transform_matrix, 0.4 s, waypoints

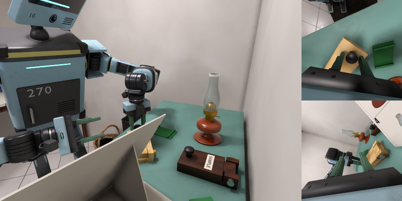R 504 19 1018, 28 96 2, 47 -12 -87, 44. L 450 227 920, 0 0 -100, 26 97 0, 43. Base. Camera 983 -201 1283, -68 65 -33, 70 72 -1
right matrix: 0.836 0.472 0.280 0.504 -0.252 -0.123 0.960 0.019 0.488 -0.873 0.016 1.018; gripper: 0.044
left matrix: -0.966 0.259 0.003 0.450 0.259 0.966 -0.003 0.227 -0.003 -0.002 -1.000 0.920; gripper: 0.043
base: 0.000 0.000 0.000

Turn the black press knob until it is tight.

right matrix: 0.836 0.472 0.280 0.504 -0.252 -0.123 0.960 0.018 0.487 -0.873 0.016 1.018
left matrix: -0.936 -0.352 -0.001 0.449 -0.352 0.936 -0.003 0.227 0.002 -0.003 -1.000 0.920; gripper: 0.003
